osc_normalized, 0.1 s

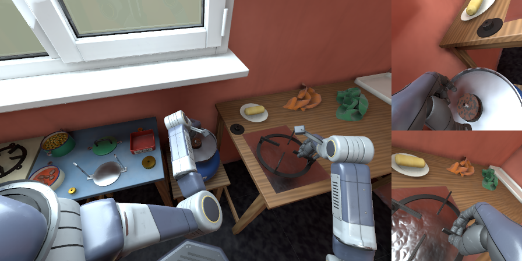R 529 -302 112, 6 10 -99, 92 -40 2, 0, tips 18 40 124, 21 54 122, 8 55 119, -12 60 122, -23 45 102. L 593 130 18, 0 0 -100, -98 22 0, 47, tips 15 -4 125, 15 -89 126, 6 -44 74, -10 -40 66, -21 -39 60. Base. Head 13 49. Camera 110 15 636, 64 15 -75, 22 -98 0

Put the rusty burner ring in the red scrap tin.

[0.000, 0.000, 0.000, 0.000, 0.000, 0.000, 1.00, 0.000, 0.000, 0.000, 0.000, 0.000, 0.000, 0.000, 0.000, 0.000, 0.000, 0.000, 0.000, 0.000, 0.000, 0.000, 0.000, -0.003, -0.061, 0.000, 0.000, 0.000, 0.01, 0.000, 0.000, 0.000, 0.000, 0.000, 0.000, 0.000, 0.000, 0.000, 0.000, 0.000, 0.000, 0.000, 0.000, 0.000, 0.000, 0.000, 0.000, 0.000, 0.000]
